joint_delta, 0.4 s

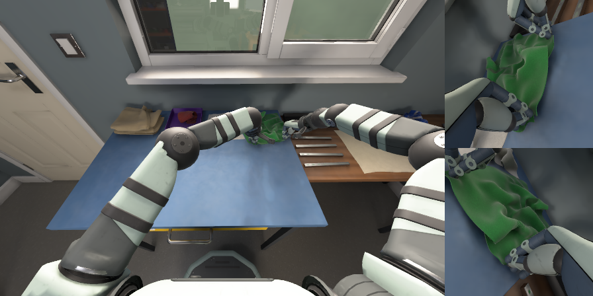R joints 120 40 38 76 26 -18 -65, 632 -301 832, -1 0 -100, 92 38 -1, 0, tips 13 41 104, 20 41 105, 5 38 105, -11 38 102. L joints 106 -19 61 47 48 -7 -39, 605 -148 832, 1 0 -100, -91 42 -1, 0, tips 11 -39 103, 19 -38 104, 3 -38 105, -10 -38 102. Torso joints 598. Base. Head 0 49. Camera 131 -2 1328, 66 0 -75, 0 -100 0

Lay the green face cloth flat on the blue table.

R506496500497502491498529t500479500i499522501m498523500r500521501 L507498501496504492499532t502525502i499475501m499477501r499477500
